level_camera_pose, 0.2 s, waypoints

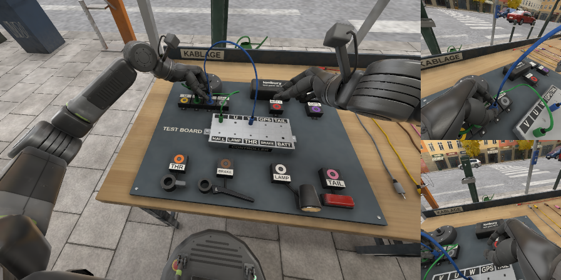R 181 289 352, -57 74 36, 53 0 85, 2, tips 15 34 125, 16 59 125, 6 43 75, -10 40 67, -21 39 60. L -17 358 433, 56 75 -34, -44 -8 -89, 0, tips 16 -37 124, 18 -58 126, 7 -45 63, -10 -43 56, -22 -41 51. Base. Camera 419, -2 82 57, 100 2 0
R545572338443574536553500585002t500500500i500500500m500500500r500500500l500500500 L496590358556575466456492411000t500500500i500500500m500500500r500500500l500500500 B500500500

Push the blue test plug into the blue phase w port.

R545572338443574535553500585002t500500499i500500501r500499499 L496592358555576465456491411000t501479492i502522491r500501501 B501499500
